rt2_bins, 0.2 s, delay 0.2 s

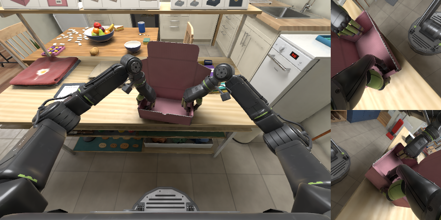R 492 -121 835, 1 -2 -100, -4 100 -2, 3, tips 18 32 124, 22 51 121, 5 49 120, -10 46 59, -22 42 51. L 513 112 832, 5 40 -91, 10 91 41, 7, tips 15 -37 122, 23 -59 124, 6 -61 123, -10 -44 59, -21 -41 53. Base. Head 0 50. Camera 98 0 1302, 64 0 -77, 0 -100 0

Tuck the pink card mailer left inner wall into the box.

0 128 128 128 128 128 128 254 128 128 128 128 128 128 128 128 128 128 128 128 128 128 128 128 129 128 101 131 127 255 129 126 126 128 129 127 128 128 128 128 127 129 128 128 127 128 128 128 128 128
